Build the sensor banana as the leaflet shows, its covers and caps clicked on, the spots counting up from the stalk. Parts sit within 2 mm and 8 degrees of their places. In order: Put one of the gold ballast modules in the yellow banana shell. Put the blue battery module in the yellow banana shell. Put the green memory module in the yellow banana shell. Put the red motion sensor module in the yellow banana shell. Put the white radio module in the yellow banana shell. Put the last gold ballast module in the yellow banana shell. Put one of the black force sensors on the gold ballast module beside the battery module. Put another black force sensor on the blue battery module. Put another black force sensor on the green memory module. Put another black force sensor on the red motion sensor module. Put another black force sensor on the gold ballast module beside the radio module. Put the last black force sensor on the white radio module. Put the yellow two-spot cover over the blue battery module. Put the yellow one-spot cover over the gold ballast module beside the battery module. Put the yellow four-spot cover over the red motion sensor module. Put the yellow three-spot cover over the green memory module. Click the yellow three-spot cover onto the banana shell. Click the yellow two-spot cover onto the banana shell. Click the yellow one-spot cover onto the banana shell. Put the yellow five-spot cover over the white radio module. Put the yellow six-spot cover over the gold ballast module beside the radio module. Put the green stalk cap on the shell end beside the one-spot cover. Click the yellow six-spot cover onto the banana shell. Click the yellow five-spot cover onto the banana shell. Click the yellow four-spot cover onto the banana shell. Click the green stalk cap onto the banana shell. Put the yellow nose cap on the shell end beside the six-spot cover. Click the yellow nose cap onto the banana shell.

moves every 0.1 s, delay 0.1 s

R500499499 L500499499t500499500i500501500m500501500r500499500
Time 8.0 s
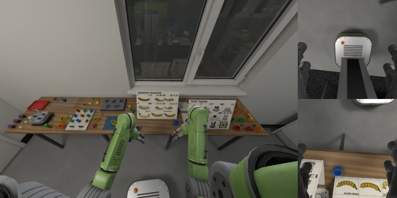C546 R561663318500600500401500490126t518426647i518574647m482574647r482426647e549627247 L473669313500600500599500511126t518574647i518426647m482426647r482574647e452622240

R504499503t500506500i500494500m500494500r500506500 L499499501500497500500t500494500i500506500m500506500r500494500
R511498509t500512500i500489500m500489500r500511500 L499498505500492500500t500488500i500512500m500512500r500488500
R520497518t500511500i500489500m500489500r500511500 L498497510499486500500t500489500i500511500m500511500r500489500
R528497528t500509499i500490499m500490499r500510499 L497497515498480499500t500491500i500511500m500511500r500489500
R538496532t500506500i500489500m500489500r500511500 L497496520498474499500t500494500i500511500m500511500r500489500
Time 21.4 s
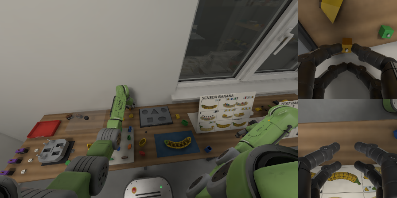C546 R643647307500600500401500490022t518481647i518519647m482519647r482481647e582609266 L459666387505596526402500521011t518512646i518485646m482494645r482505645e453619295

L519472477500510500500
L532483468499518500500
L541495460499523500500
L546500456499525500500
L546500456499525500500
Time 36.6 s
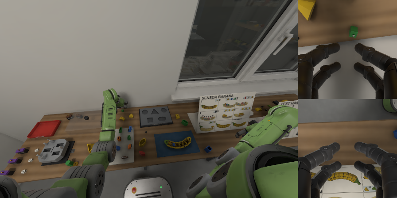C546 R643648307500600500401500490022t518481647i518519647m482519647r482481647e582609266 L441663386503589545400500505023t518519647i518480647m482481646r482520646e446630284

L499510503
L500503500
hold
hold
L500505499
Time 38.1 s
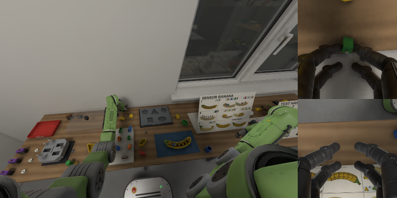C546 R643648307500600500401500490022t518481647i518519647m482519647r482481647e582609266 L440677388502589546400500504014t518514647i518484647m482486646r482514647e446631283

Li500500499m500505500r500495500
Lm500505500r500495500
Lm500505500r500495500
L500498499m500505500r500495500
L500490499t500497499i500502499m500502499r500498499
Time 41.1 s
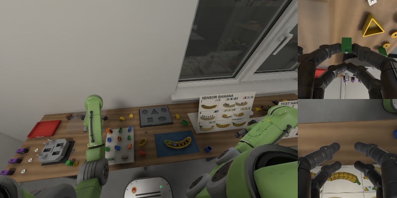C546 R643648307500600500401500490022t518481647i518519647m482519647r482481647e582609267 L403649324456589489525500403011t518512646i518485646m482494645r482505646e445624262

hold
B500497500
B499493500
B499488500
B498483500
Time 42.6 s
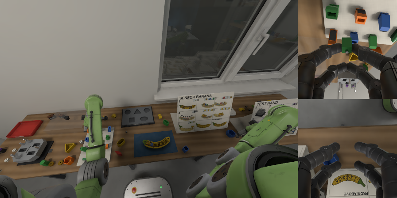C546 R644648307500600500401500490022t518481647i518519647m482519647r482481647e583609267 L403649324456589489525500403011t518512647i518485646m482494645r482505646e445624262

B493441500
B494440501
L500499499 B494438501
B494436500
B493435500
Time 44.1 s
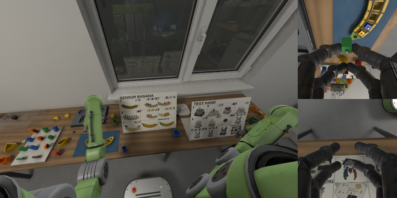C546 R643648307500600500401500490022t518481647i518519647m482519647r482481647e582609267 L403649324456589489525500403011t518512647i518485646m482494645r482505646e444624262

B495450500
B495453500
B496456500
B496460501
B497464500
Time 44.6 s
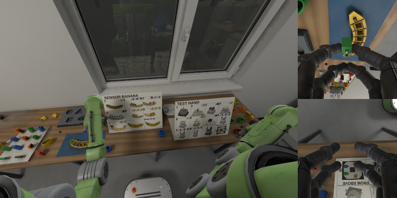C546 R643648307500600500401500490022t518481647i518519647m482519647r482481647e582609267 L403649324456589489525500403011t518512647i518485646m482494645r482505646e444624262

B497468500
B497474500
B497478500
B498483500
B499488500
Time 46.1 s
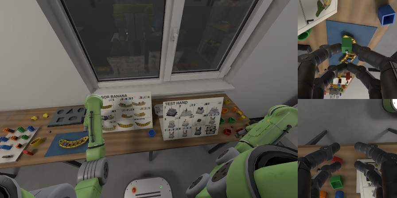C546 R643648307500600500401500490022t518481647i518519647m482519647r482481647e582609267 L403649324456589489525500403011t518512647i518485646m482494645r482505646e445624262

R503500501498495500500 L491501496500501500500
R508501505496491499500e506490509 L482503493500503500500e496505496
R513502509493484498500 L470505489500504500500e493506492
R517503512490478497500 L460508485500506500500e491508489
R521504515489474495500 L451510482501507500500
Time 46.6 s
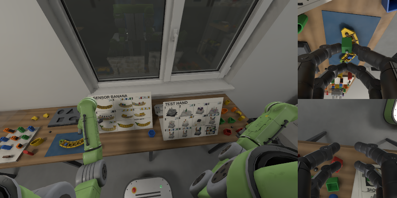C546 R649649311503599489406499467022t518481647i518519647m482519647r482481647e587604273 L391651320456589491518499402011t518512647i518485646m482494645r482505646e442627259

R523505517488470493500 L445510480501508500500
R524505516488469491500 L443510479500508500500
R523505516490469489500 L445512480500508501500
R523505516491469488500 L455518483501507501500
R523505516492468487500 L468524487501505501500
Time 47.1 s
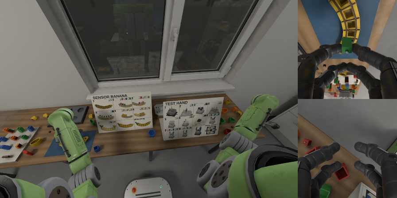C546 R663652320528593477438499421022t518481647i518519647m482519647r482481647e589604282 L363659310455589498504500400011t518512647i518485646m482494645r482505646e434632255

R524505515494468486500 L483524492
R524507515495469486500 L493519497
R524507514497469485500 L499511499
R524506514499468484500
R524507513500468484500 L500500499500501500500
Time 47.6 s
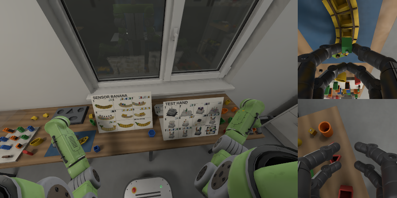C546 R678656329560580495492500400022t518481647i518519647m482519647r482481647e585614278 L358667308455589499503500400011t518512647i518485646m482494645r482505646e434635253

R524507513502469485500
R522512511503472486500
R519516509504477488500
R511519505503485493500
R504517501502493496500
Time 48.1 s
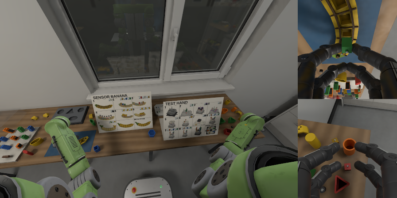C546 R689663336570566527536500407022t518481647i518519647m482519647r482481647e584622272 L358667308455589499502500400011t518512647i518485646m482494645r482505646e434635254

R500510499
R499503499
hold
hold
L500506498
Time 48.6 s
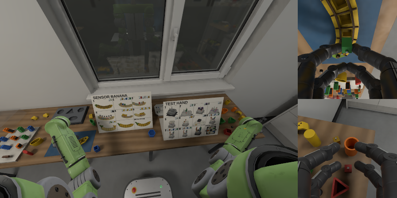C546 R689666336571564529538500407022t518481647i518519647m482519647r482481647e583623271 L358667308455589499502500400011t518512647i518485646m482494645r482505646e434635254

L500512498
R500499499 L500513499
L500511499t500493497i500511496m500509496r500490496
L500506499t500497499i500504499m500503499r500497499
Lt500501500i500499500m500499500r500501500
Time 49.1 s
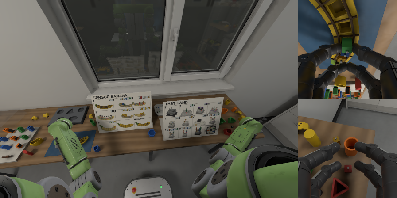C546 R689666336571564529538500407022t518481647i518519647m482519647r482481647e583623271 L358672308454589499502500400012t518513647i518485646m482494646r482506646e435637253

Lt500501500i500498500m500499500
Lt500501499i500497500m500498499r500502499
Lt500502500i500497501m500498500r500502500
Lt500505500i500493501m500493500r500507500
Lt500506500i500489502m500490501r500511501
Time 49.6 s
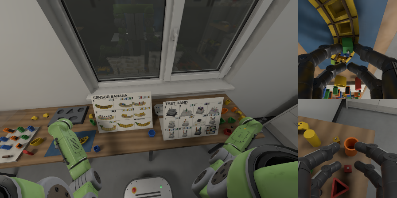C546 R689666336571564529538500407022t518481647i518519647m482519647r482481647e583623271 L358672308455589499502500400017t518517647i518484645m482490646r482509646e435637253

Lt500503500i500487502m500491501r500510501
Li500493501
Li500501499m500497500r500503500
Li500505500r500502500
Li500506500m500499500
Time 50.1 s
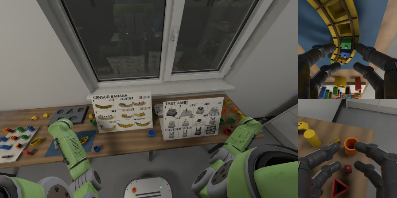C546 R689666336571564529538500407022t518481647i518519647m482519647r482481647e583623271 L358673308455589499502500400028t518520647i518476647m482481646r482519647e435637252

hold
hold
R500499499500504500500 L499492499
R499499499500509500500 L499484499
R499499499500513500500 L497475494500502497500
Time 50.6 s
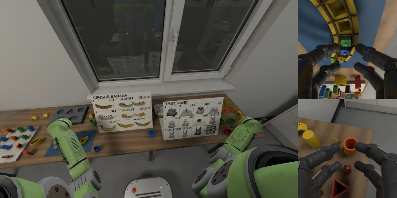C546 R689666336573564524532500405022t518481647i518519647m482519647r482481647e583623272 L358669308455589499502500400025t518520647i518480647m482480646r482520647e435636253

R499500499500515500500 L494470487500503494500
R499498500500513500500 L488469475500506489500
R499498499500509500500 L483472463499510485500
R499498499500505500500 L479476456498512482500
L479481455497512481500
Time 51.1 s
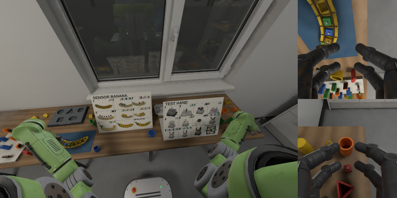C546 R689666335576565510513500401022t518481647i518519647m482519647r482481647e584621277 L352654293475597503487500401024t518520647i518480647m482480646r482520647e425627252

L481484460497510482500
L484488467497509485500
R500500499 L488491475497507490500
L493494483497504493500
Re500501500 L497496491e497479498
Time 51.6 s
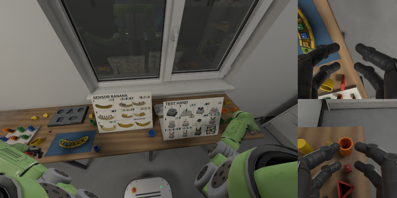C546 R689666336576565510512500401022t518481647i518519647m482519647r482481647e585621277 L346649278500600500473500404024t518520647i518480647m482480646r482520647e413612250

hold
hold
hold
hold
hold
hold
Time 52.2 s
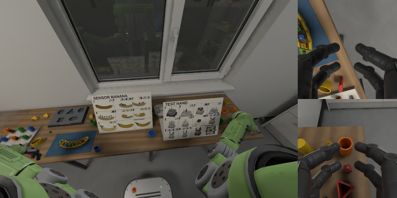C546 R689667335576565510512500401022t518481647i518519647m482519647r482481647e585623277 L345649277500600500472500404024t518520647i518480647m482480646r482520647e413610250

L500500500
hold
L500500499
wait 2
R500505499e500507500
R500510499e500507500
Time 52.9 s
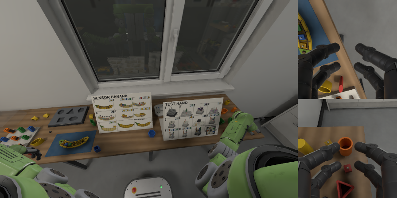C546 R689667336576564510512500401022t518481647i518519647m482519647r482481647e585623277 L345649277500600500472500404024t518520647i518480647m482480646r482520647e413610250

R500515500
R500516500
R500516499
R500510499t500503500i500496500m500496500r500504500
R500505499t500505500i500494500m500494500r500506500
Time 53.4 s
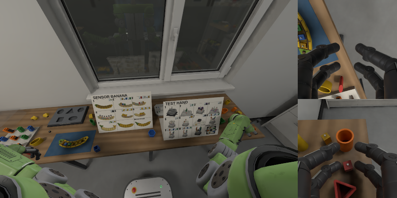C546 R689674336576565509512500401021t518482647i518519647m482519647r482482647e585624278 L345648277500600500472500404024t518520647i518480647m482480646r482520647e413609250

R499503499t500505500i500494500m500494500r500506500
Rt500505500i500494500m500494500r500506500
Rt500505500i500494500m500499500r500501500
R500500499t500505500i500494500m500499499r500501499
Rt500505500i500494500
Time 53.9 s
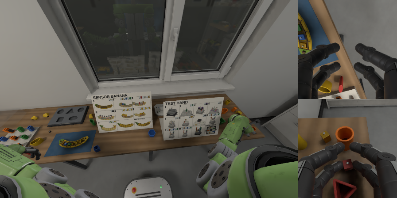C546 R689675336576564510512500401003t518490647i518510647m482516648r482485648e585624278 L345648277500600500472500404024t518520647i518480647m482480646r482520647e413609250

Rt500505500i500494500m500499499r500501499
Rt500502499i500496498m500493498r500507498
Rt500505497i500492495m500488496r500512496
Rt500502498i500496497m500493498r500508498
hold
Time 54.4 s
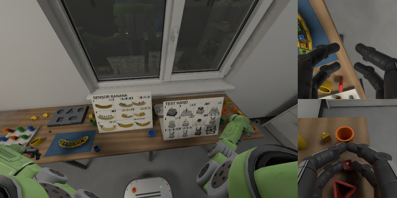C546 R689675336576565510512500401000t518493646i518506646m482514647r482486647e585624278 L345648277500600500472500404024t518520647i518480647m482480646r482520647e413609250

R501500499
hold
hold
hold
R500492500
R500482500
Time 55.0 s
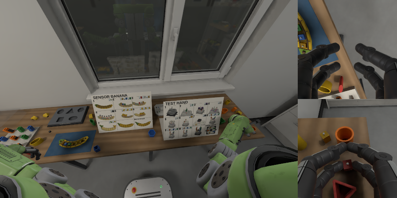C546 R689675336576565509512500401000t518493646i518506646m482514647r482486647e585624278 L345648277500600500472500404024t518520647i518480647m482480646r482520647e413609250

R499469499r500507497
R495463496
R481465490500502499500
R467472483500503499500
R462483480500503500500
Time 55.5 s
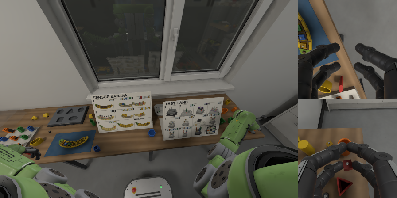C546 R683659333576564509511500401000t518493646i518506646m482514647r482486647e578624273 L345648277500600500472500404024t518520647i518480647m482480646r482520647e413609250

R465493482500504500500
R474499486
R483501491499502500500
R492501495
hold
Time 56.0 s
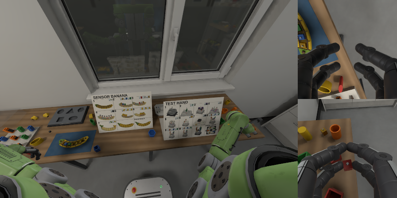C546 R669656326577564506507500400000t518493646i518506646m482514647r482486647e569628266 L346648277500600500472500404024t518520647i518480647m482480646r482520647e413609250

R500500499
hold
hold
B500502500
B500506500
B500510500
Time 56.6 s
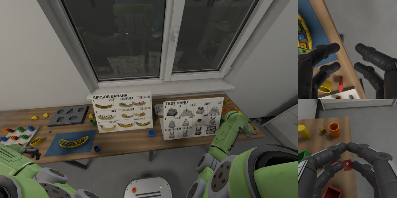C546 R668656325577564505507500400000t518493646i518506646m482514647r482486647e568628266 L345648277500600500472500404024t518520647i518480647m482480646r482520647e412609250

L498501499 B500513500
B500517500
B500522500
B499526500
B499529500
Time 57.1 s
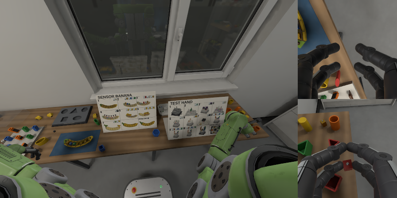C546 R668656325577564505507500400000t518493646i518506646m482514647r482486647e568628266 L345648277500600500472500404024t518520647i518480647m482480646r482520647e413609250

B500532501
B500536501
B499540500
B499543500
B500545500
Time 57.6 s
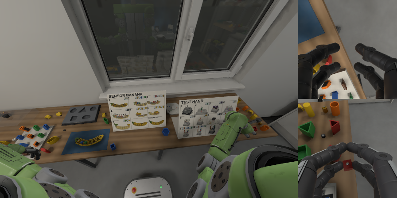C546 R668656325577564505507500400000t518493646i518506646m482514647r482486647e568628266 L345648277500600500472500404024t518520647i518480647m482480646r482520647e413609250

B500548501
B499551501
B499555500
B500557500
B500559501
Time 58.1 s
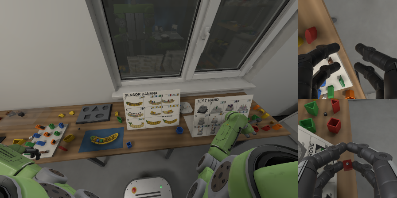C546 R668656325577564505507500400000t518493646i518506646m482514647r482486647e568628266 L345648277500600500472500404024t518520647i518480647m482480646r482520647e413609250

B499561501
B499563500
B499565500
B499566501
B499567501
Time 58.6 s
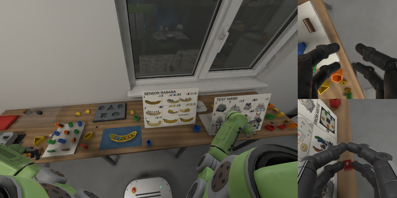C546 R668656325577564505507500400000t518493646i518506646m482514647r482486647e569628266 L345648277500600500472500404024t518520647i518480647m482480646r482520647e413609250

B500568500
B500569500
B499569501
B499570501
B499570500
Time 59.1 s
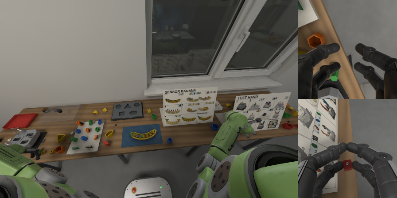C546 R668656325577564505507500400000t518493646i518506646m482514647r482486647e569628266 L345648277500600500472500404024t518520647i518480647m482480646r482520647e413609250

B499570500
B499570501
B499569501
B499569500
B500567500
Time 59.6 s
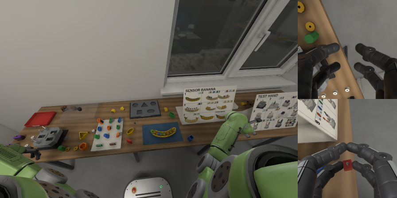C546 R669656325577564505507500400000t518493646i518506646m482514647r482486647e569628266 L345648277500600500472500404024t518520647i518480647m482480646r482520647e413609250

B500566501
B499564501
B499563500
B499561500
B499560501
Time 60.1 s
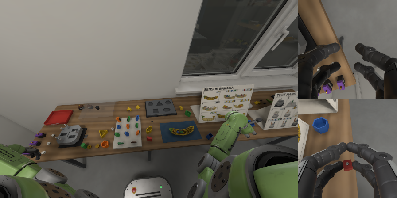C546 R669656325577564505507500400000t518493646i518506646m482514647r482486647e569628266 L345648277500600500472500404024t518520647i518480647m482480646r482520647e413609250

B499557501
B500554500
B500552500
B500549501
B499546501
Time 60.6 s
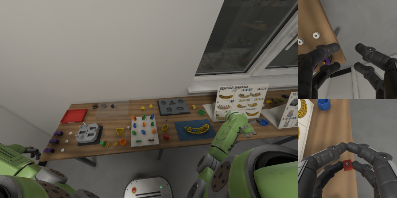C546 R669656325577564505507500400000t518493646i518506646m482514647r482486647e569628266 L346648277500600500472500404024t518520647i518480647m482480646r482520647e413609250

B499543500
B499540500
B500536500
B500533500
B500529500
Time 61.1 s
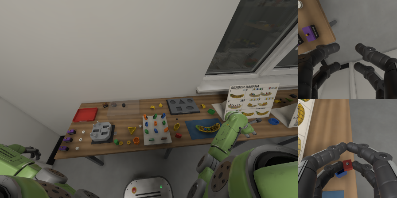C546 R669656325577564505507500400000t518493646i518506646m482514647r482486647e569628266 L346649277500600500472500404024t518520647i518480647m482480646r482520647e414609250

B500525500
B500522500
B500518500
B500514501
B500510501
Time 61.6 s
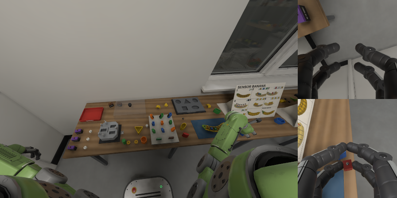C546 R669656325577564505507500400000t518493646i518506646m482514647r482486647e569628266 L346649277500600500472500404024t518520647i518480647m482480646r482520647e414609250

B499506500
hold
hold
hold
hold
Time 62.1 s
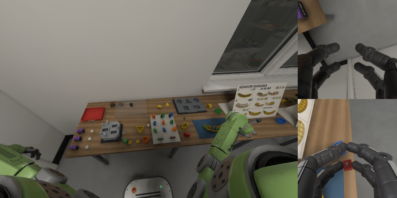C546 R668656325577564505507500400000t518493646i518506646m482514647r482486647e569628266 L345648277500600500472500404024t518520647i518480647m482480646r482520647e413609250

hold
hold
hold
hold
R499500500
R493500503
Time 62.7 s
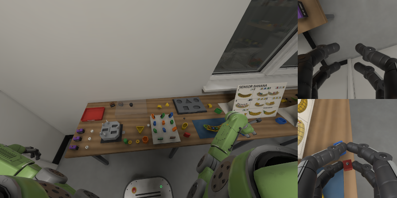C546 R668656325577564505507500400000t518493646i518506646m482514647r482486647e569628266 L345648277500600500472500404024t518520647i518480647m482480646r482520647e413609250

R486499507
R477499513
R467500518
R460501522500501500500
R457502523
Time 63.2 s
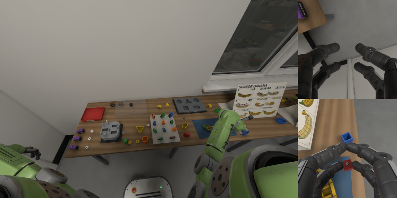C546 R656656332577564505506500400000t518493646i518506646m482514647r482486647e564628267 L345648277500600500472500404024t518520647i518480647m482480646r482520647e413609250

R463511520500501501500
R475520514
R487522507
R496517502
R500510499
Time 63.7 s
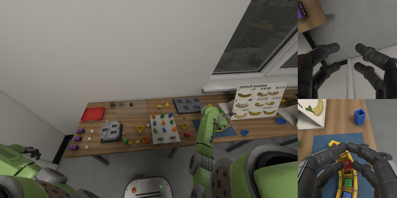C546 R641664340577564504505500400000t518493646i518506646m482514647r482486647e560630268 L345648277500600500472500404024t518520647i518480647m482480646r482520647e413609250

hold
hold
hold
R500506500
R500513500
